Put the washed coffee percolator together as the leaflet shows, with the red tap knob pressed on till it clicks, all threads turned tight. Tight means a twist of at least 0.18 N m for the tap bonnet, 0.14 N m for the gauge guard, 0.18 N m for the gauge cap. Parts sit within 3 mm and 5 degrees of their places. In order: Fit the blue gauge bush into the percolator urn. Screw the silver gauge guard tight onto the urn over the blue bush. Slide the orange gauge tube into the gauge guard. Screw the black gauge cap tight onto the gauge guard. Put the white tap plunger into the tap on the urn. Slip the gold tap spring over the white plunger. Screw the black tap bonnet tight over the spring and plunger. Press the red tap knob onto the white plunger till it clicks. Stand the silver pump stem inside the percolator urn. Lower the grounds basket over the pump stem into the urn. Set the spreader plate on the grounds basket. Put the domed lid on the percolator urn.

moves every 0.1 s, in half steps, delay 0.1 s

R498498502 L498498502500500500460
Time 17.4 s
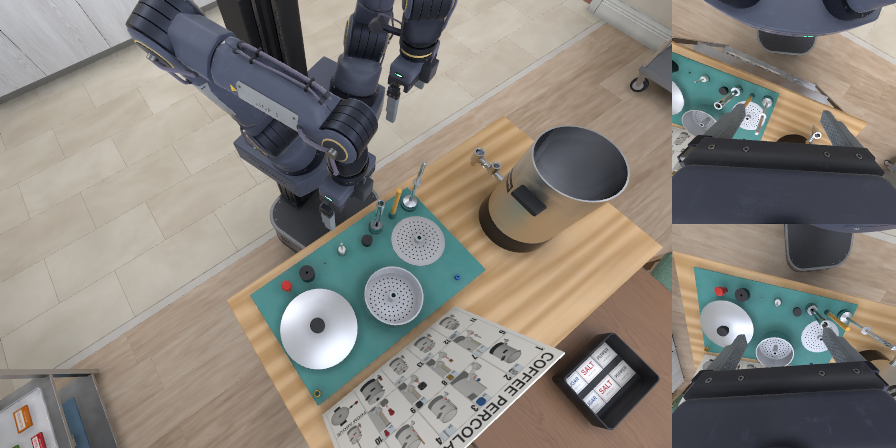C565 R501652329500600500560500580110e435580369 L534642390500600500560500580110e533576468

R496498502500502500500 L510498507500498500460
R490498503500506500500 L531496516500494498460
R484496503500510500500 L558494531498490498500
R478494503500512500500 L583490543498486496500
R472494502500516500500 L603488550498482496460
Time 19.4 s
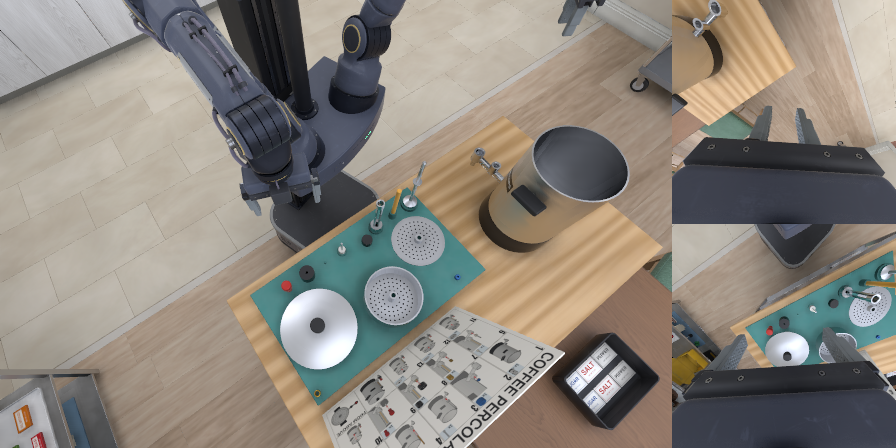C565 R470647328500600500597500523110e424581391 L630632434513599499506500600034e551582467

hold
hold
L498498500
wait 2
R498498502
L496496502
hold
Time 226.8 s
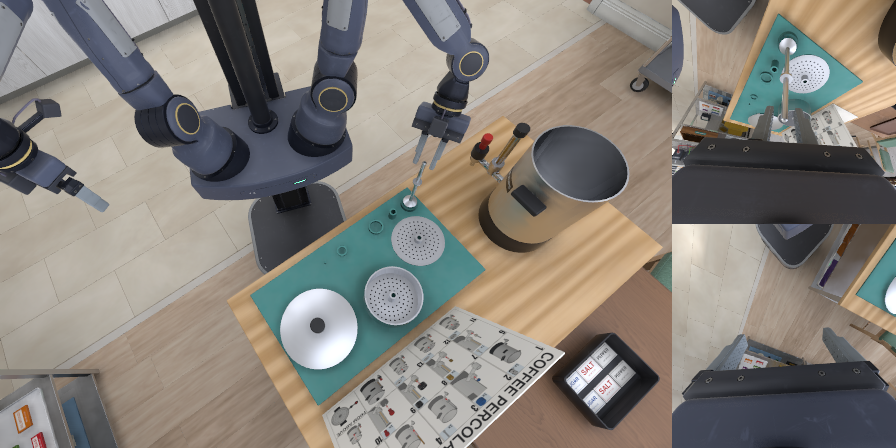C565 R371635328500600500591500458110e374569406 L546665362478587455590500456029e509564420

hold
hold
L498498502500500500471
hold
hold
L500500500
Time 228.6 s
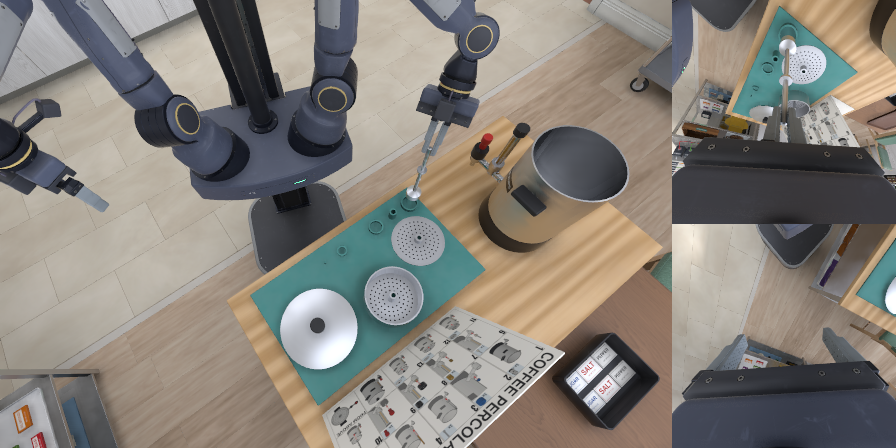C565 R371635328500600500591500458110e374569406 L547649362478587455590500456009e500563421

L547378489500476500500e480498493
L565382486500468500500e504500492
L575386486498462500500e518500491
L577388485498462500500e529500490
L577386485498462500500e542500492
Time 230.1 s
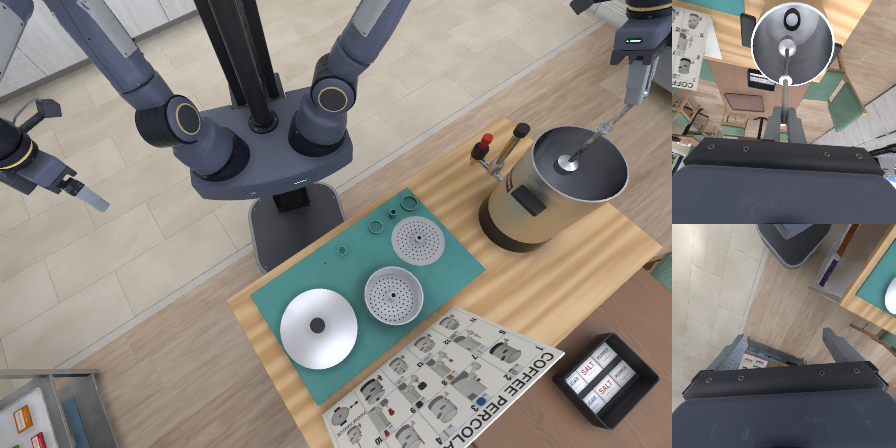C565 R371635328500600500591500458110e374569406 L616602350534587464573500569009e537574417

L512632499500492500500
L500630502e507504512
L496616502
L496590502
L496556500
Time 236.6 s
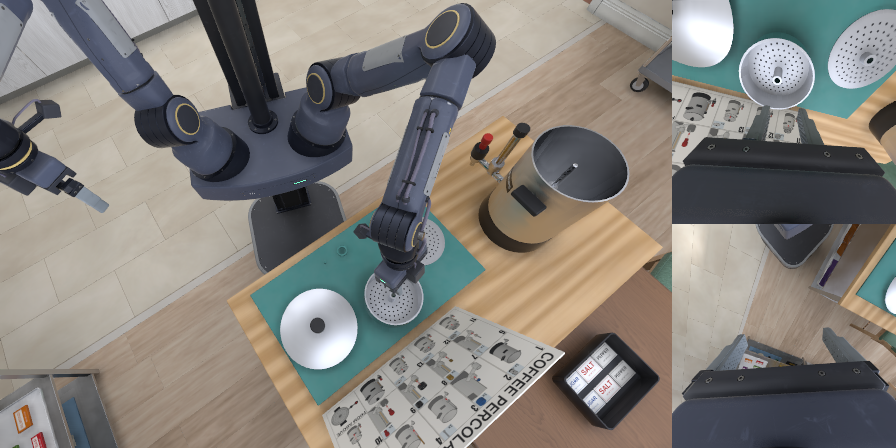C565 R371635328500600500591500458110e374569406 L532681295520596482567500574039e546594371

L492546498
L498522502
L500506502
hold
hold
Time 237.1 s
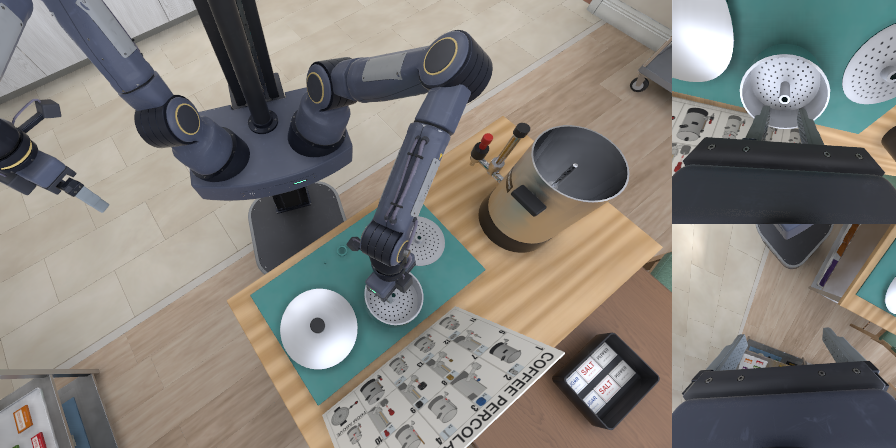C565 R371635328500600500591500458110e374569407 L528694293519596482567500574039e546598365

hold
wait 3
L500514504
L500532504500498500500
L500540502e507526484
L502536500
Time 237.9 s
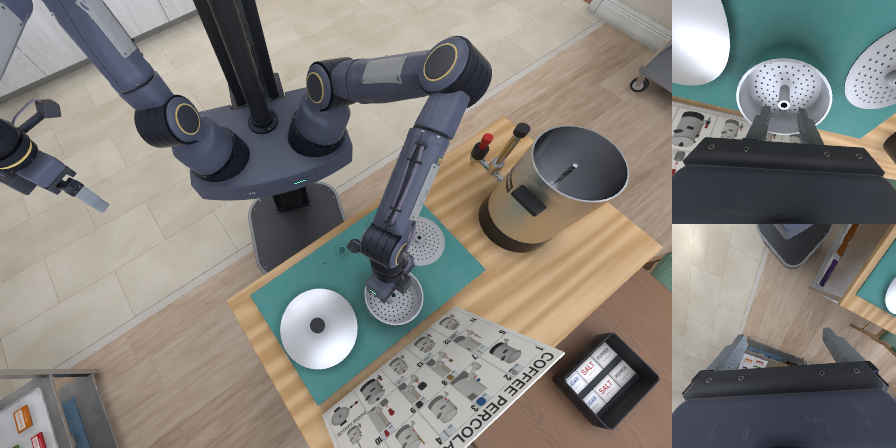C565 R371635328500600500591500458110e374569406 L528699293519597482566500575039e546600364

L500534502
L500528502
L498516502
L500504502
hold
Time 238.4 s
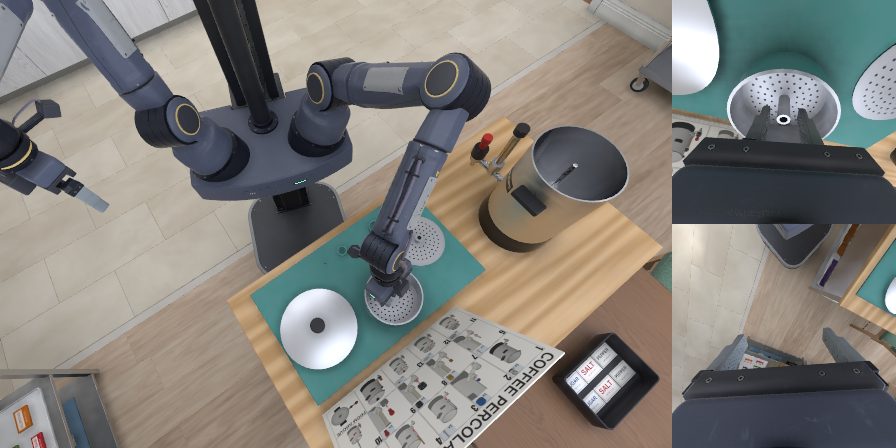C565 R371635328500600500591500458110e374569407 L529706293519596482566500575039e547605360

hold
L500498502500500500461
hold
hold
hold
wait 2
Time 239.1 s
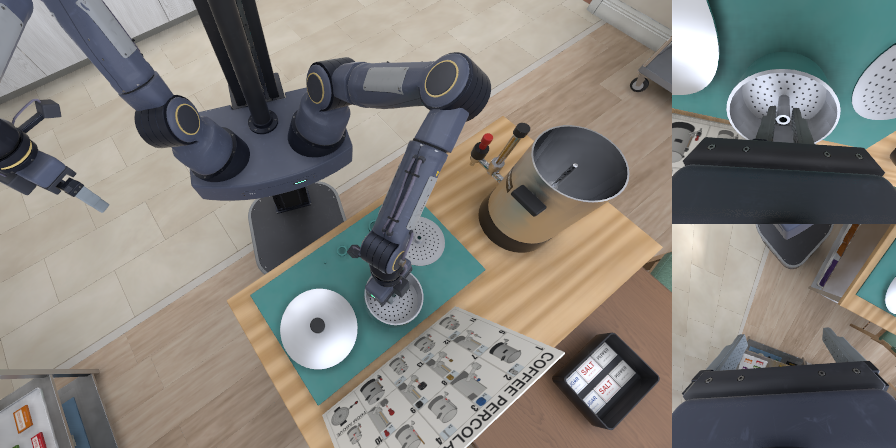C565 R371635328500600500591500458110e374569406 L529706293519596482566500575018e547605361

hold
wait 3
L500476502
L500448502
L500412502
L504388504e497454544
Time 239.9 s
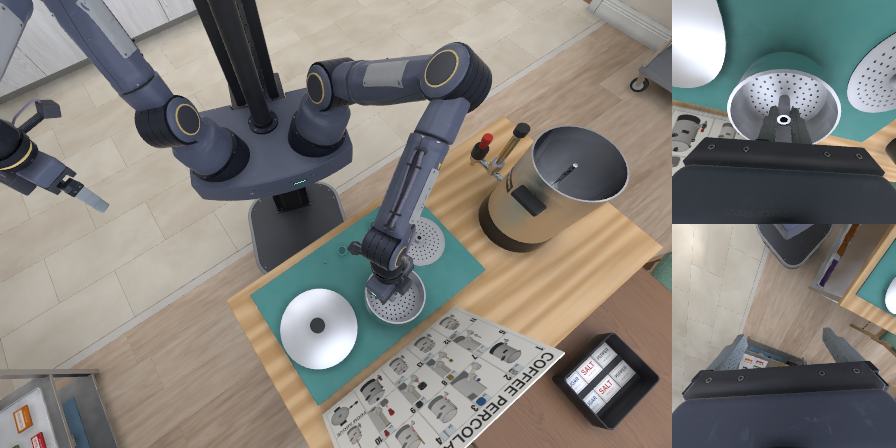C565 R371635328500600500591500458110e374569406 L529699293519597483566500575018e546602363

L519374513e499450558
L538374526e500448568
L560384541
L579400549
L589408553
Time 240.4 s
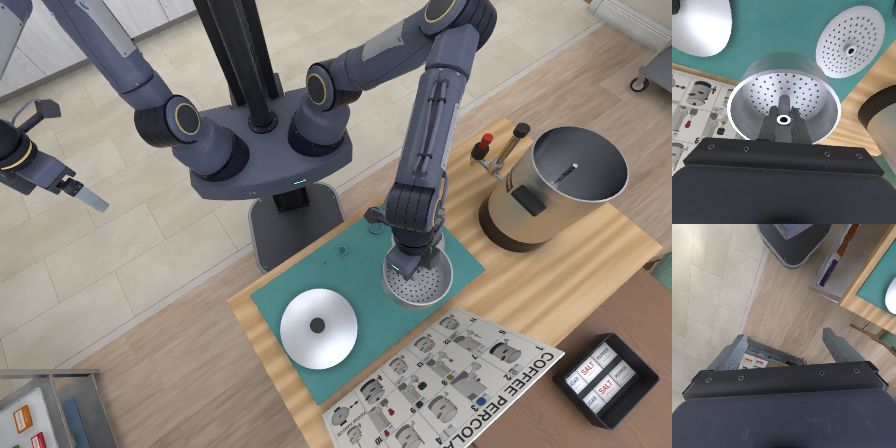C565 R371635328500600500591500458110e374568406 L539667299519596482567500575018e546588380

L591410557
L589412557
L592414559e489480559
L596420561502500500500
L602426564
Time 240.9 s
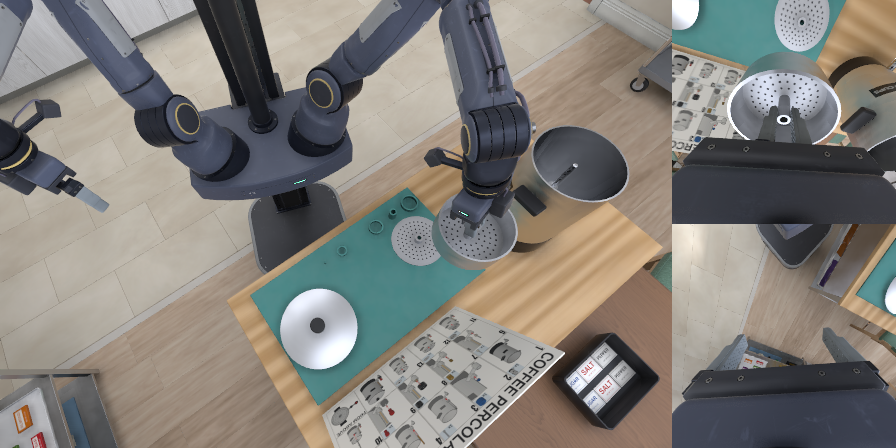C565 R371635328500600500591500458110e374568406 L564643314519597482567500575018e543579401

L602436564
L606444566
L610454568
L612462572
L612468572e529522508
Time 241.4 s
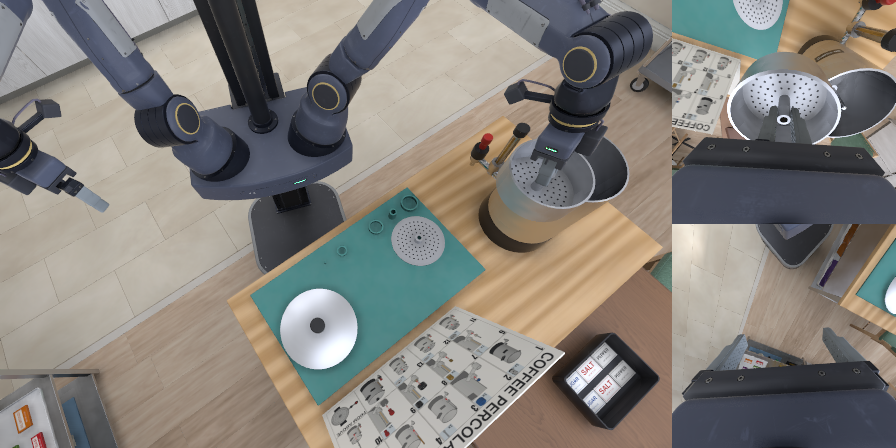C565 R371635328500600500591500458110e374568406 L593628332519597483567500574018e542577409

L614476571
L604502566
L585526553
L552538533
L519540515
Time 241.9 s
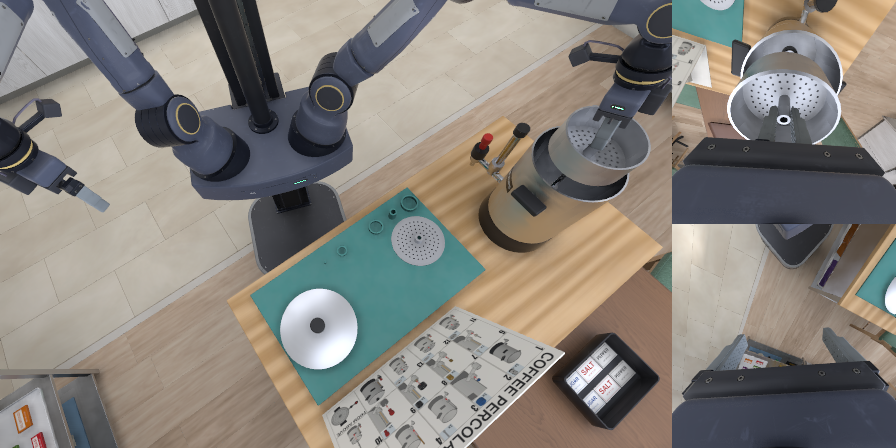C565 R371635328500600500591500458110e374569406 L620628348519597483567500575018e551584410

L500524504
hold
hold
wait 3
L494498500
hold
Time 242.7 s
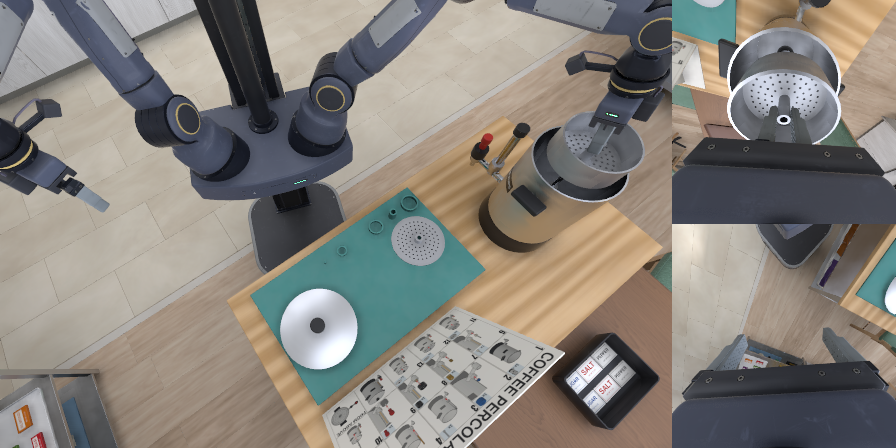C565 R371635328500600500591500458110e374569406 L621633349519597483567500575018e552585411

L496496500
hold
hold
hold
L498500502
L498502502
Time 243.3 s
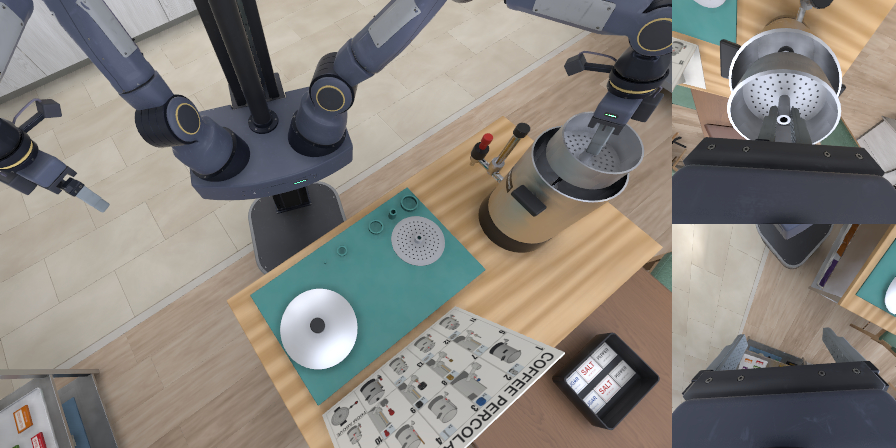C565 R371635328500600500591500458110e374569406 L621633349519597483567500575018e552585411

L498504502
L498506500
L498508500
L498508502
L496508502
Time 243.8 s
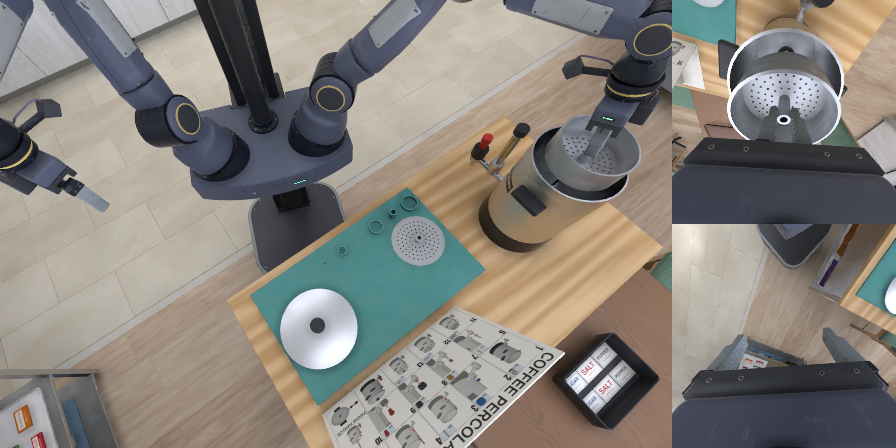C565 R371635328500600500591500458110e374569406 L621635349519597483567500575018e552585411

L496506502
L498506502
L498508502
L498508502
L498508502
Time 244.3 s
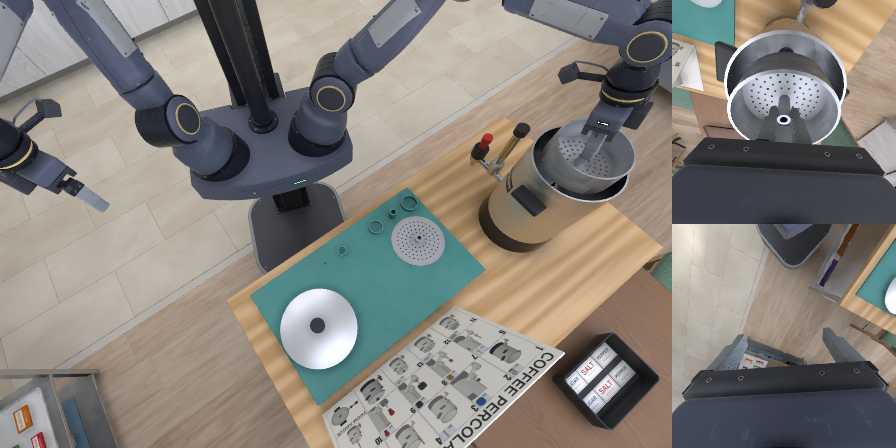C565 R371635328500600500591500458110e374569406 L621637349519597483567500575018e552585411

L498508502
L498506502
hold
L498500500
hold
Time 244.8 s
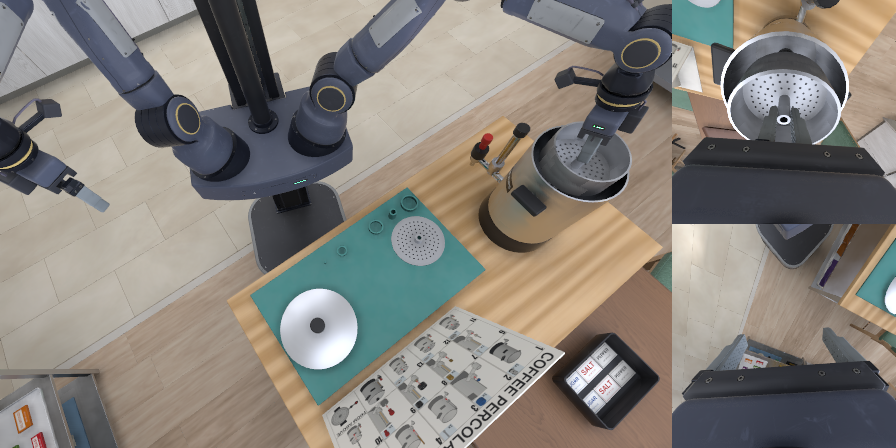C565 R371635328500600500591500458110e374569406 L621640349519597483567500575018e552585412

hold
L496518502
L496540502e507508510
L498556502e511510511
L498562502
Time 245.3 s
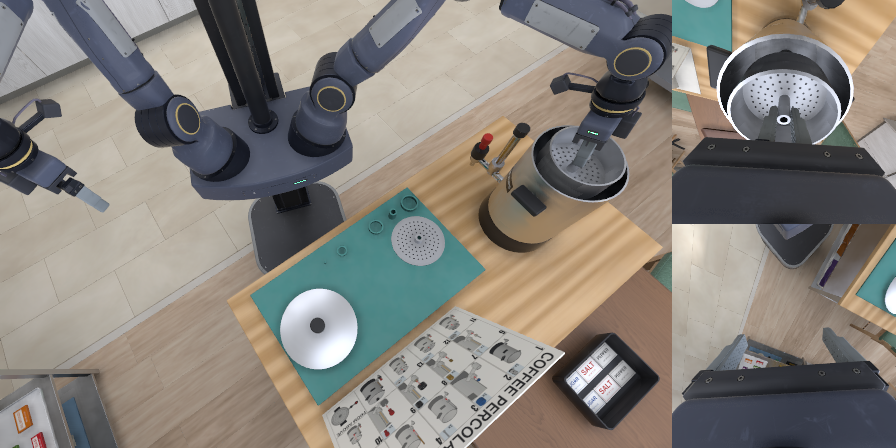C565 R371635328500600500591500458110e374569406 L621644349519597483567500575018e552586412

L498554500
L498540502
L498528502
L498520502
hold
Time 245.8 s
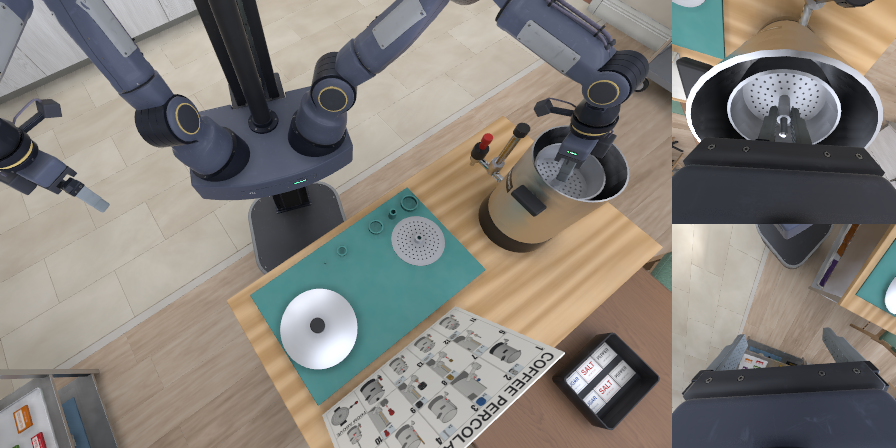C565 R371635328500600500591500458110e374569406 L621658349519597483567500575018e555588413

hold
hold
hold
L496498500500500500511
hold
L498498502
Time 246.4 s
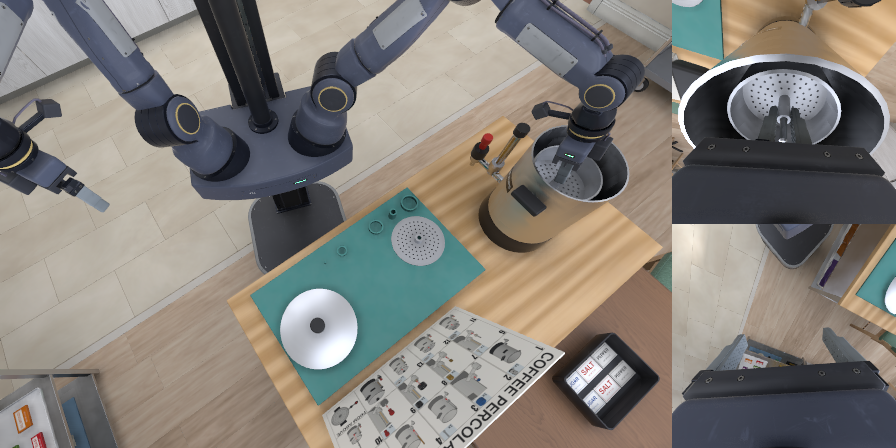C565 R371635328500600500591500458110e374569406 L621659349519597483567500575018e555588413

hold
hold
hold
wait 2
L498478500500500500513
L498452500
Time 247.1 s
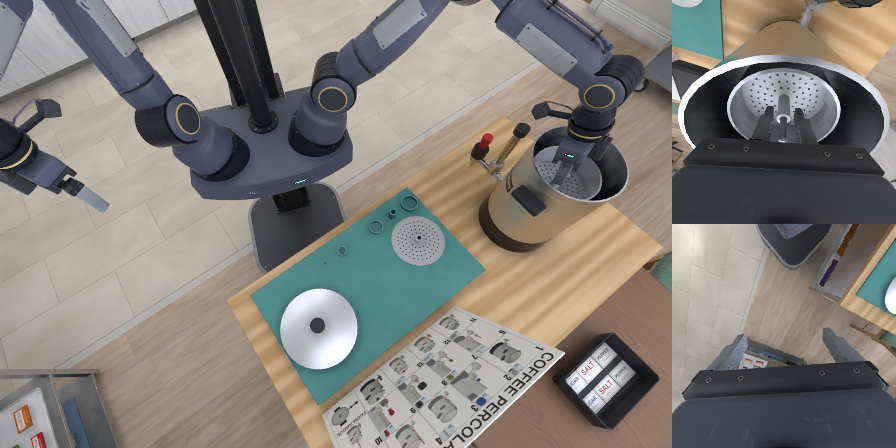C565 R371635328500600500591500458110e374569406 L621659349519597483567500575029e555588413

L498420500
L494398502
L482388499500496500500
L464398494500488500500e476478495
L427442484500476500500
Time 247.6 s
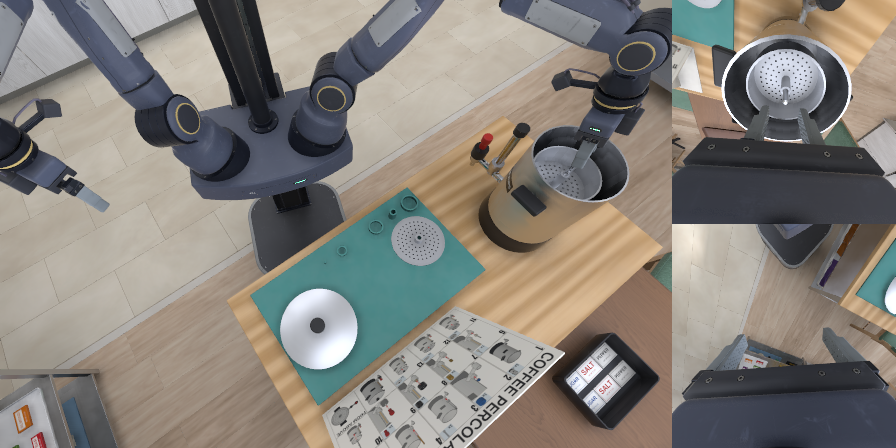C565 R371635328500600500591500458110e374569406 L619638349519597483566500575042e551584412

L395498478500468500500
L380532475500464500500
L382546477500462500500
L388560476500464500500
L397570480500468500500
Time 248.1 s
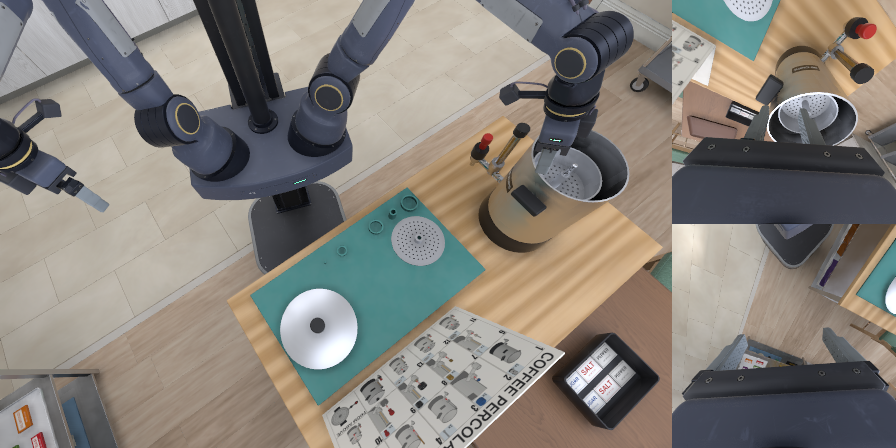C565 R371635328500600500591500458110e374569406 L593637343524597490541500591042e536574414

L405584482498470502500
L415590483498472502500
L417598483500474500500e531518474
L419600483500474500500e540526464
L425600484498476500500e543530453
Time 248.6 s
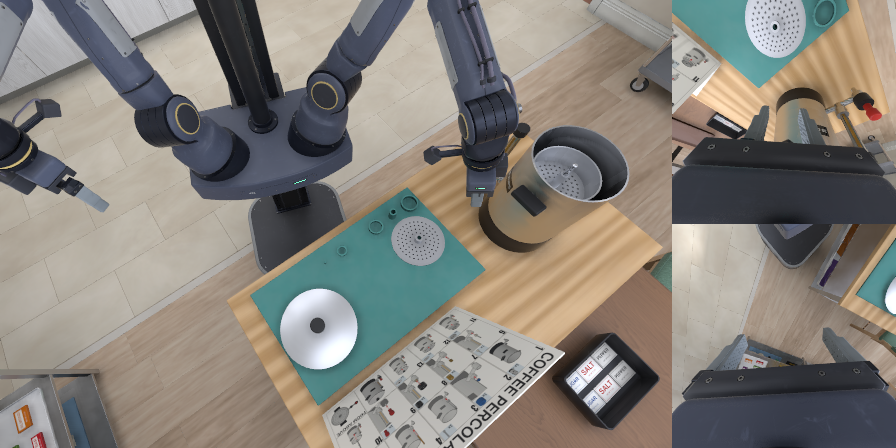C565 R371635328500600500591500458110e374569406 L568660337526596497515499599042e537574410

L431602486498478500500
L447596489500484502500
L462592494500488502500
L476582497498492500500
L482580499498494500500
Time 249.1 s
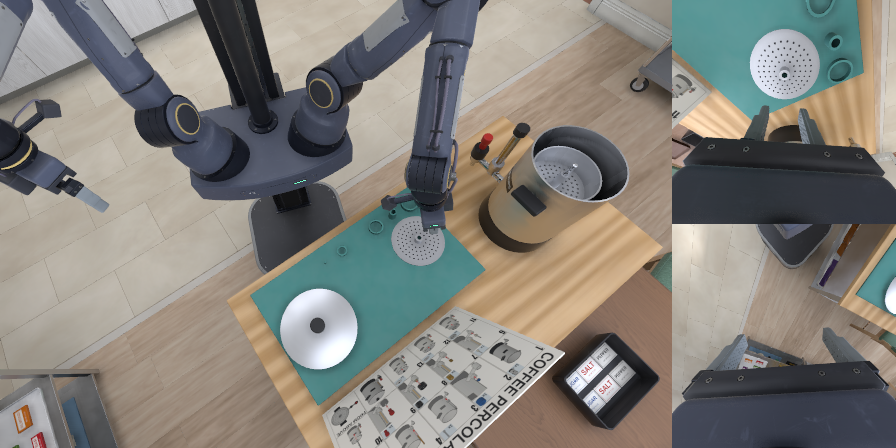C565 R371635328500600500591500458110e374569406 L552687334526597501497499600042e548584395

L490564501
L496544500e519528477
L498522502
hold
hold
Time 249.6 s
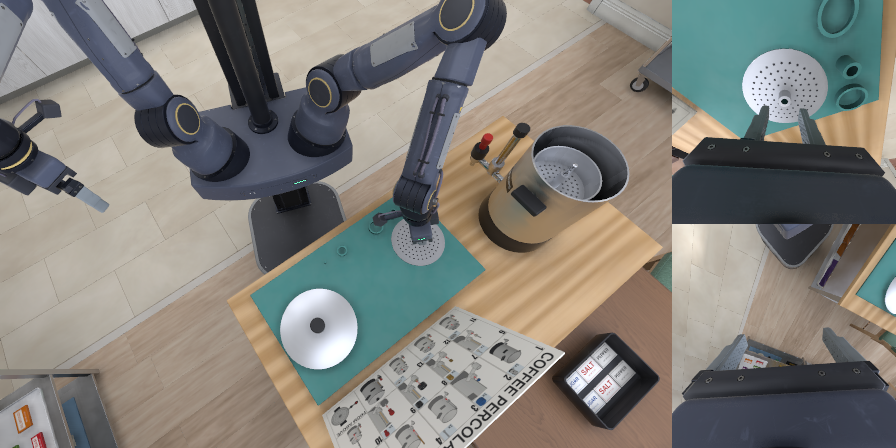C565 R371635328500600500591500458110e374569406 L550702333526597501495500600042e553592386

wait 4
L502500502
hold
hold
hold
L498512502
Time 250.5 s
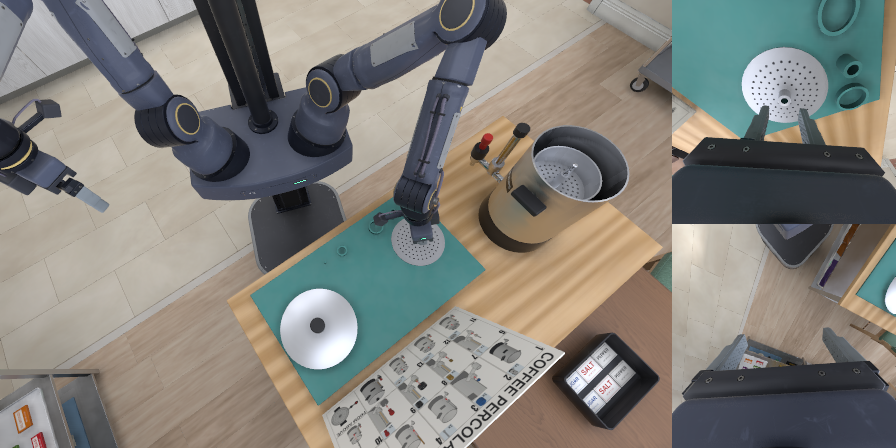C565 R371635328500600500591500458110e374569406 L550702333526597501495500600042e553591386

L498526502
L498534500
L498532500
L498528502
L498522502
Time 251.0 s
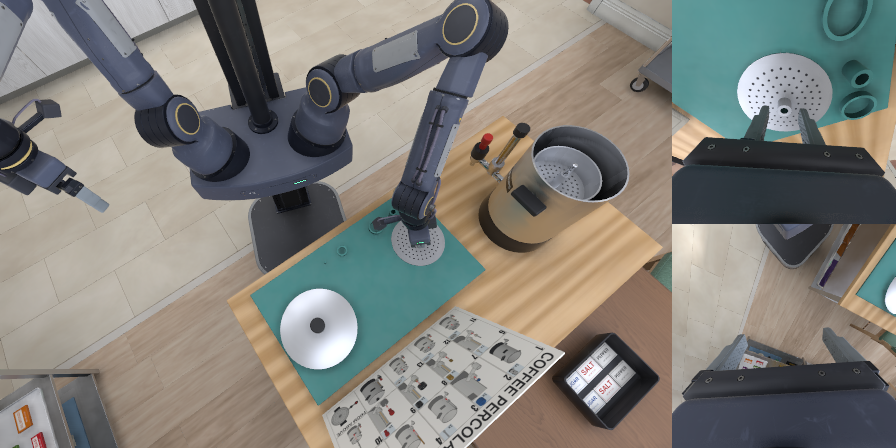C565 R371635328500600500591500458110e374569406 L550709333526597501495500600042e555595382

L500512502
hold
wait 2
L498498502500500500460
L498498502500500500460
L498498502500500500460
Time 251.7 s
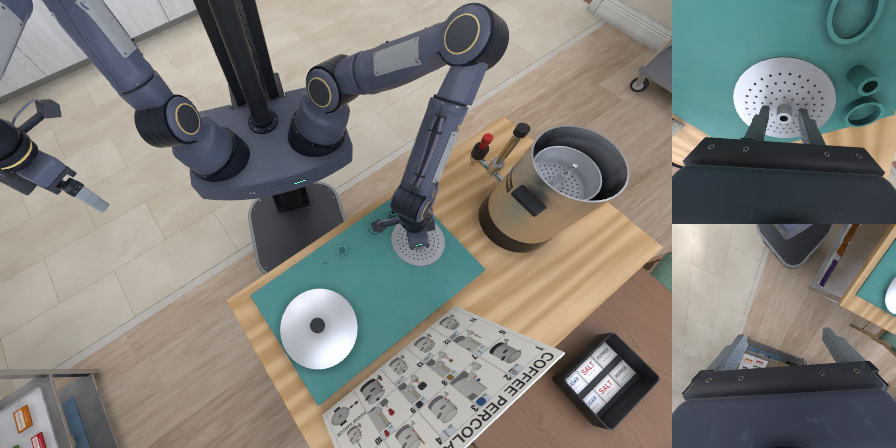C565 R371635328500600500591500458110e374569406 L550712333526597501495500600042e555597381

L500500502500500500462
hold
hold
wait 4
L498476502
L498450502
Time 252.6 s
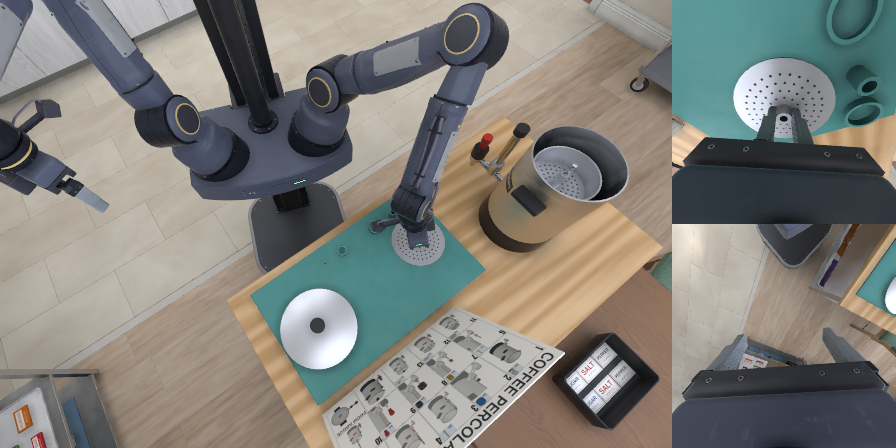C565 R371635328500600500591500458110e374569406 L550712333526597501495500600021e555597381

L498416502e479454545
L500392502e469446558
L502374502e460440564
L506366502
L516366505500504500500
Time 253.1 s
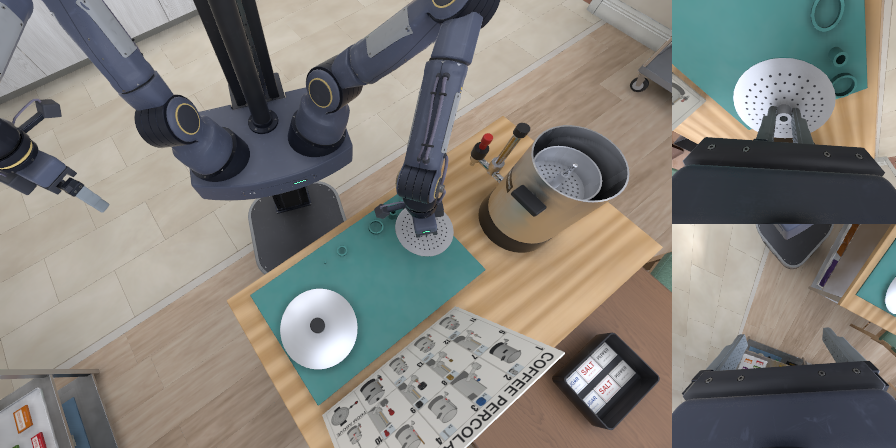C565 R371635328500600500591500458110e374569406 L550689334526597501495500600021e548584394

L531370508500506500500
L547376511502510500500
L563384516502514500500
L579394517500516500500
L589402521500518500500
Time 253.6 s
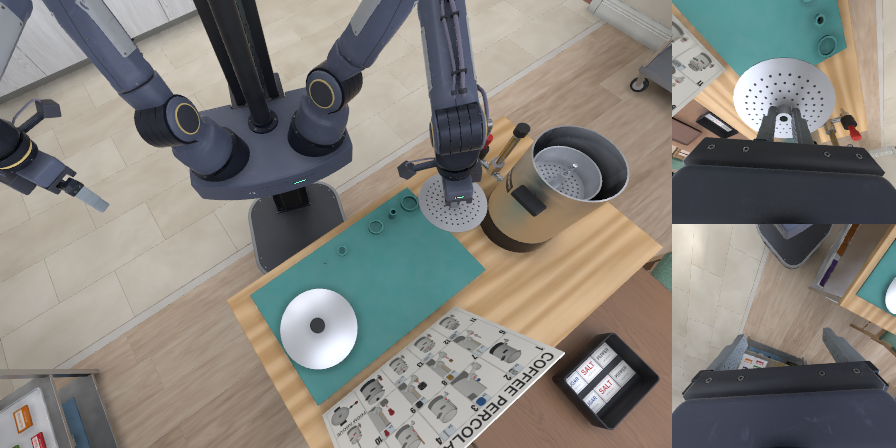C565 R371635328500600500591500458110e374569406 L560654336526597500502500600021e535573410

L600412524500520498500
L606420526500522498500
L614440525500524498500e528514498
L624458529500526498500
L630478532500528498500
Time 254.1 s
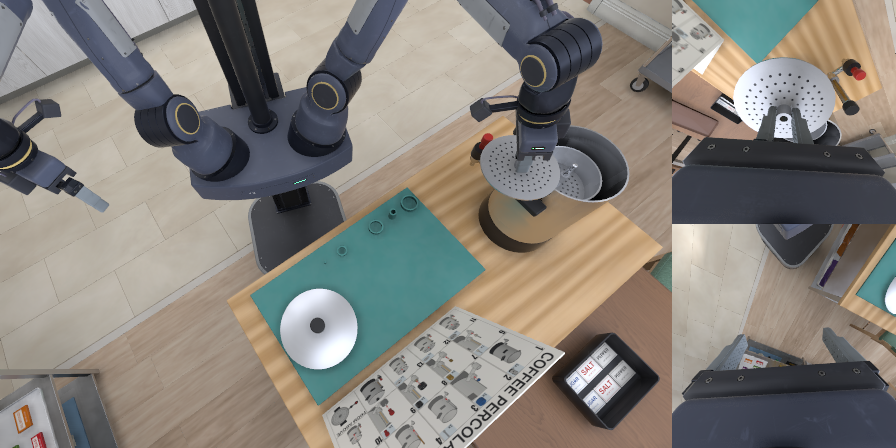C565 R371635328500600500591500458110e374568406 L584633341525597495519500598021e534572413

L624496529500526498500
L608526524500522498500
L585548519502518498500
L549552513502512498500
L518544505e518516507
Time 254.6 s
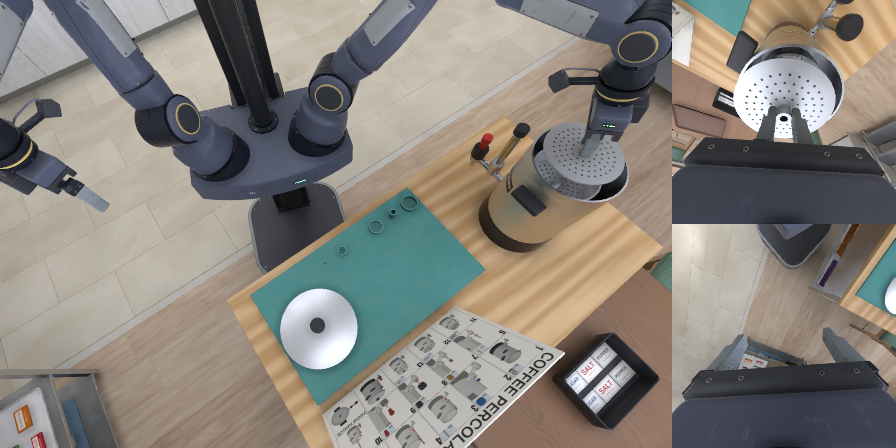C565 R371635328500600500591500458110e374568406 L618634349523597489543500590021e549582410

L500524502e508508508
hold
L496498500
hold
hold
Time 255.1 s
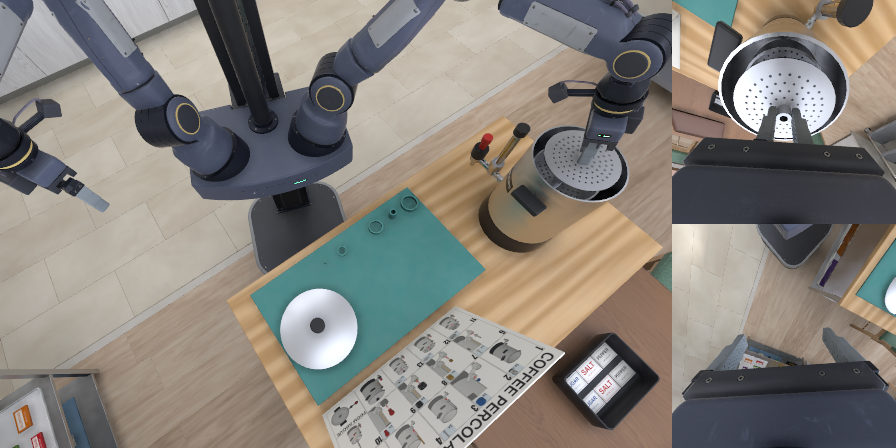C565 R371635328500600500591500458110e374569406 L621641349524597489545499590021e551585410

hold
hold
L496498500
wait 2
L498496502
hold
L496498502
L496502502
L496506502
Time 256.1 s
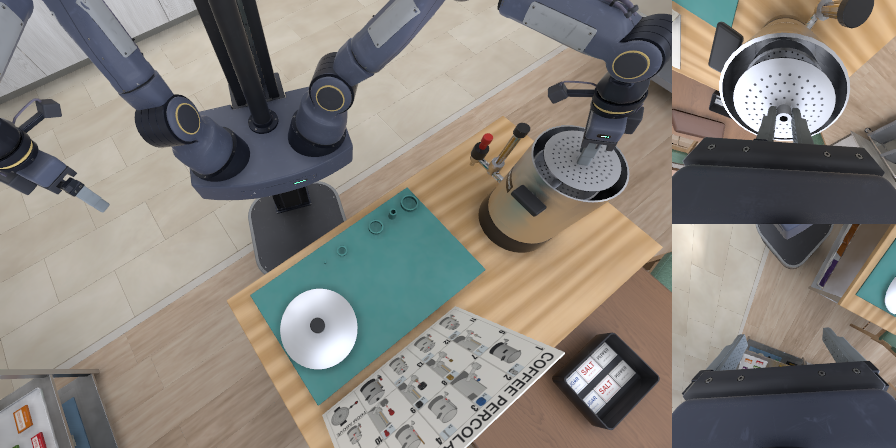C565 R371635328500600500591500458110e374569406 L621641349524597489545499590021e551584410

L498508502
L498508502
L498510500
L498510500
L498508502
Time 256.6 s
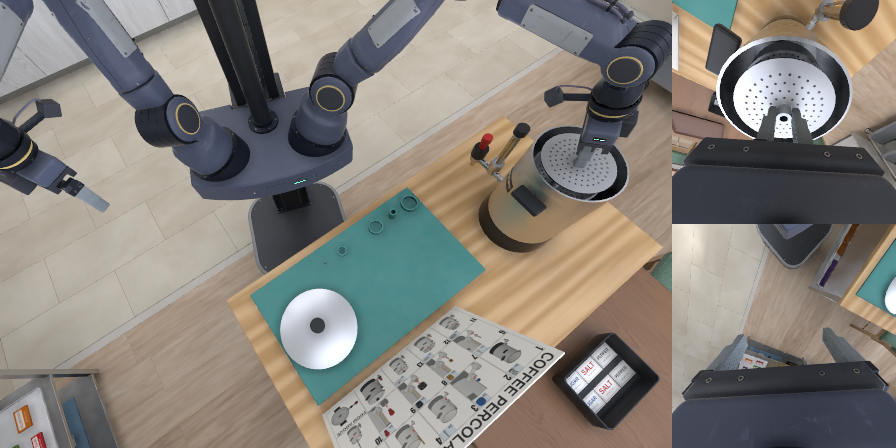C565 R371635328500600500591500458110e374569406 L621643349523597489545499590021e551584411

L496508502
L496508502
L498508500
L498508500
L498508502
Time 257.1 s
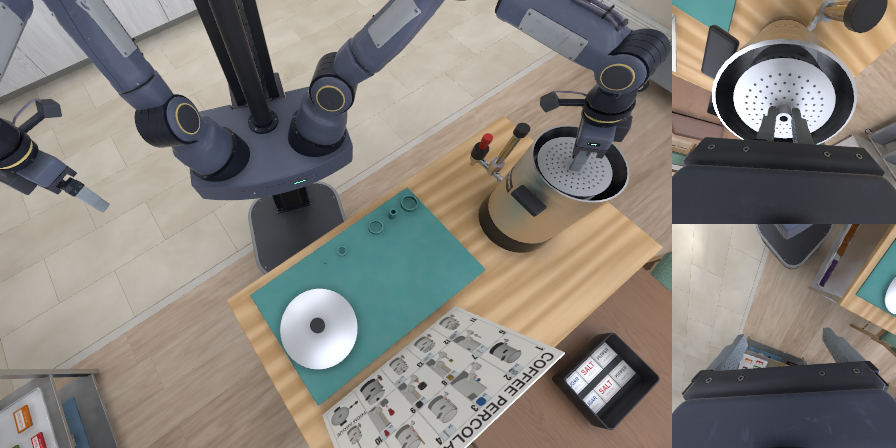C565 R371635328500600500591500458110e374569406 L620646349524597489545499590021e551585411

L498508502
L498510502
L498510502
L498508502
L498508502
